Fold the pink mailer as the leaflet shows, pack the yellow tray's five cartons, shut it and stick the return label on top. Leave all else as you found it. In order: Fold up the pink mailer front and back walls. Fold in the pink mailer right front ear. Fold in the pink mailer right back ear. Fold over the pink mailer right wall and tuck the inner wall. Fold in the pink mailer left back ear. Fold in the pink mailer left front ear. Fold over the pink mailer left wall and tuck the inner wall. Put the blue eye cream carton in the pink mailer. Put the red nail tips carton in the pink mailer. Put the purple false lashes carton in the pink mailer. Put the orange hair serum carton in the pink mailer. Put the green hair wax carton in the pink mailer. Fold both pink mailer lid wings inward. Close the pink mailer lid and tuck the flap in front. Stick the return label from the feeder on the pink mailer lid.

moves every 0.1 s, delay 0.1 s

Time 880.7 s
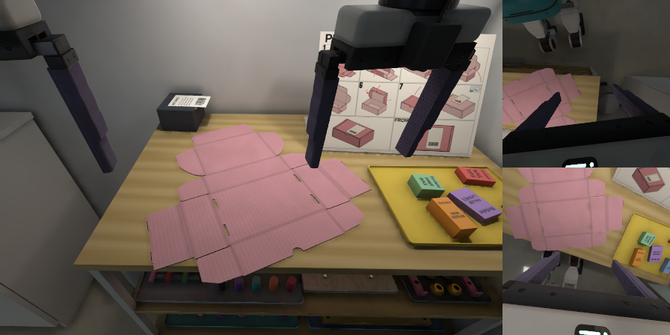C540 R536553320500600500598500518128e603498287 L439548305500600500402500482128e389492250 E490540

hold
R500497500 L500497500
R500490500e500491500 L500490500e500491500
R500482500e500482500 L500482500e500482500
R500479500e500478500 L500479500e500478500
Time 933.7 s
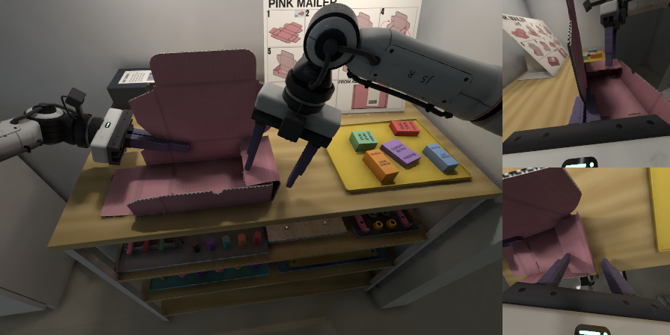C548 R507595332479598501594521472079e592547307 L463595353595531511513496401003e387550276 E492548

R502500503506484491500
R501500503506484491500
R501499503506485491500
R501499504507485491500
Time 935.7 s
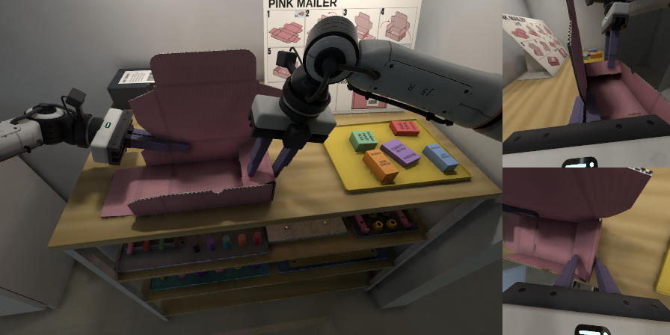C548 R504597334475596510596523517041e593548307 L463595353594531511513496401003e387550276 E492548

R503512500502502485500
R506514500502502487500
R507514501501501490500
R505509500500501494500
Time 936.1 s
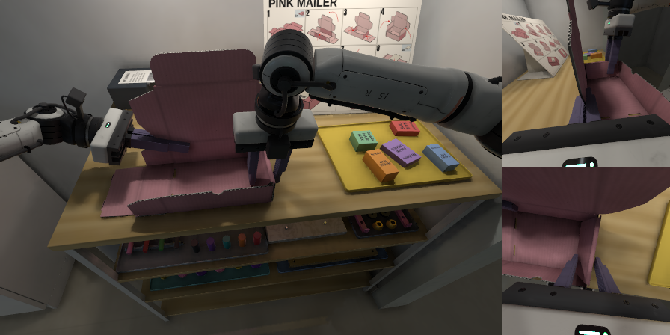C548 R506603334497599513599501514041e581545312 L463595353594531511513496401003e387550276 E492548

hold
hold
hold
R501501501500499500460
R502500501
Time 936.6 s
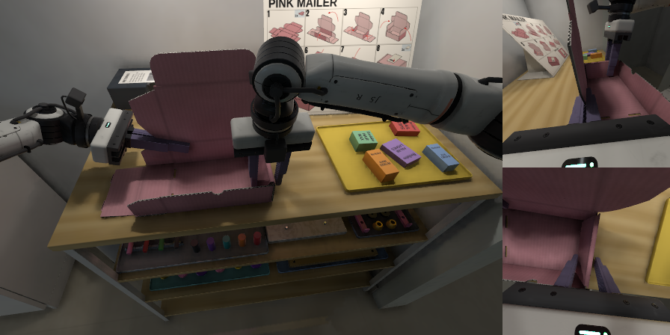C548 R506604334499599513599499514041e580545312 L463595353594531511513496401003e387550276 E492548

R503500501
R503499500
hold
R504500500
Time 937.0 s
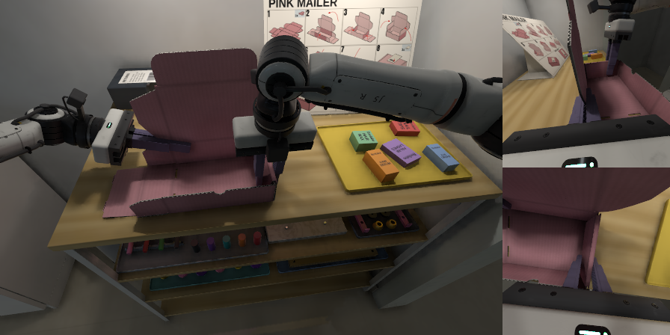C548 R507603334498599513599501514019e581545311 L463595353595530512513496401003e387550275 E492548

R501500500500500498500
hold
hold
hold
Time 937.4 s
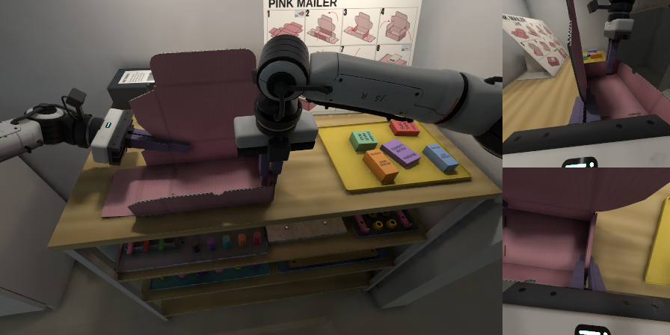C548 R508603334499599513599499514009e582545311 L463595353595530511513496401003e387550276 E492548

R500499501
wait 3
R499503501500500500506
R500506501
R500509500
R500510500
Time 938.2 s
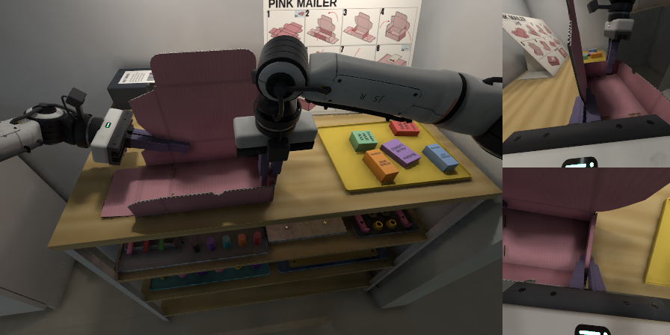C548 R507604335499599513599500514009e581545312 L463595353594531511513496401003e387550276 E492548

R500510500500500499506
hold
hold
hold
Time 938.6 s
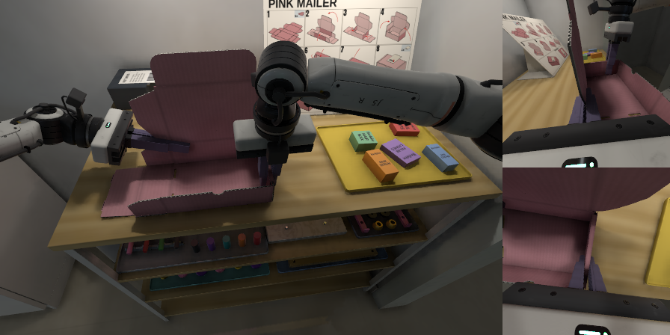C548 R507605335499599514599499514010e581546312 L463595353594531511513496401003e387550276 E492548

hold
hold
R500505499499500500525
R500504499
hold
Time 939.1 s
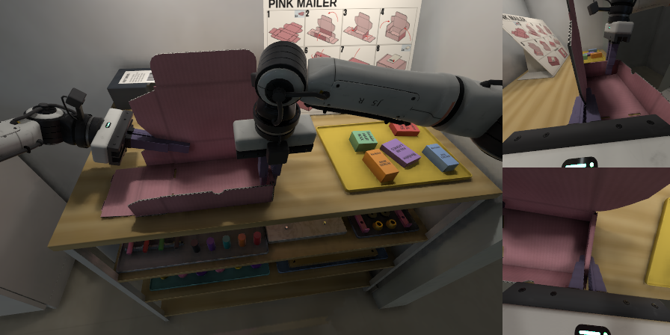C548 R507605335499599514599499514009e581546311 L463595353594531511513496401003e387550276 E492548

R500500499
R500481499
R499460500
R498460500500500499500
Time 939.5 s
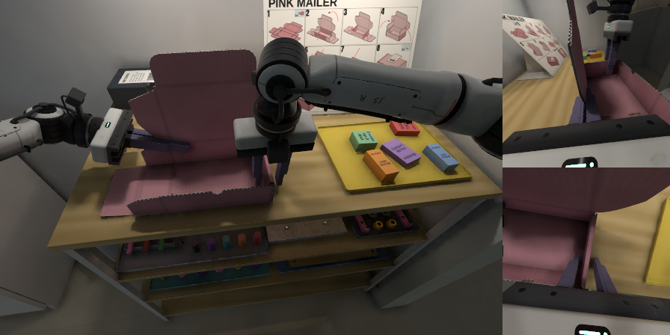C548 R507599334499599514599499514035e581542312 L463595353594531510512496401003e387550276 E492548

R498472500500500498500e493481503
R496485500500500497500e492483502
R494495500500500495500e487486503
R487502499501501491500e470482505
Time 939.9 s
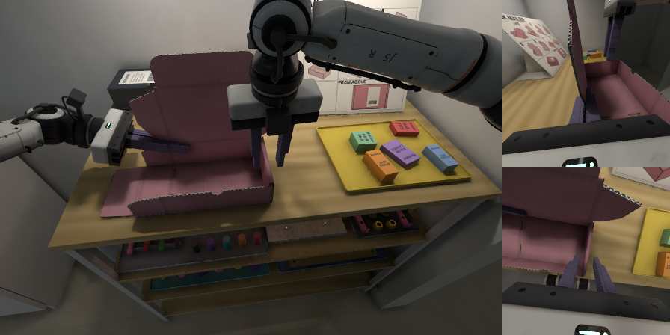C548 R506588334501599514599497514035e578536313 L463595353594531511512496401003e387550276 E492548

R481505498502502487500e457478505
R487510499501502490500e467486503
R496515500e489499501
R501516501e502504500
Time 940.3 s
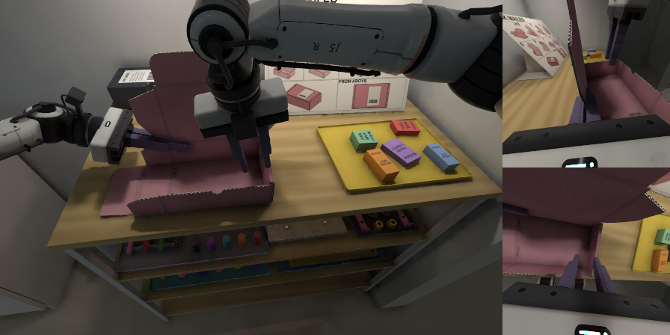C548 R501591334517597515598481511035e564529314 L463595353595531511512496401003e387550276 E492548

R500515500
R501515500
R501512500
R501502500500499502500
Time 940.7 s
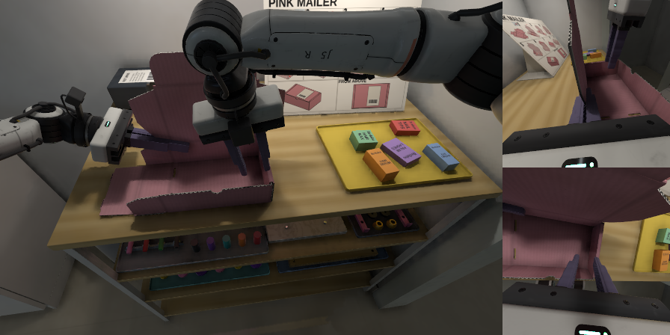C548 R501592334518597516597480511035e563528315 L463594353594531511512497401003e387550276 E492548

R502492501500499503500
R505489503501499506500
R508491505503499508500
R512495507504498511500
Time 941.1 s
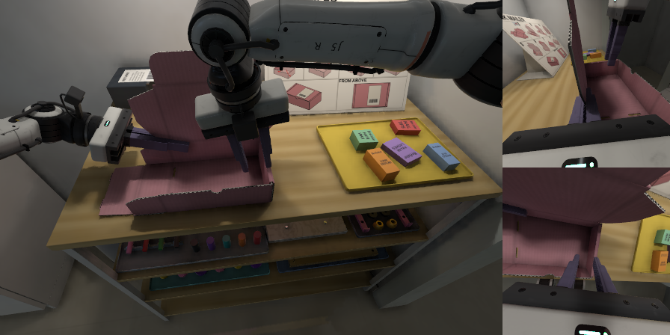C548 R502589334513598517598485512035e570527314 L463594353594531511512496401003e387550276 E492548

R515499509506498514500
R511512508507498510500
R503525507507499504500
R499532507506500501500
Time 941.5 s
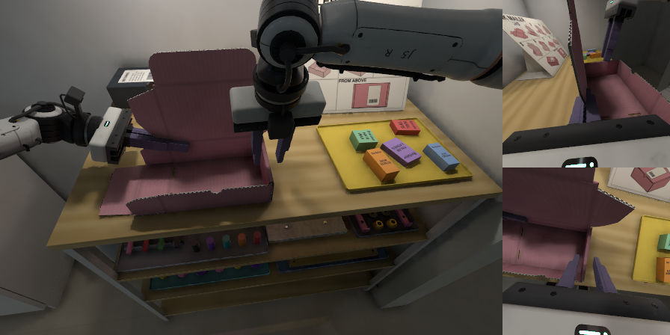C548 R507591338497596527599499514035e583531311 L462594353594531511512496401003e386550276 E492548

R500530507506500500500
R500518504504500500500
R499506501
hold
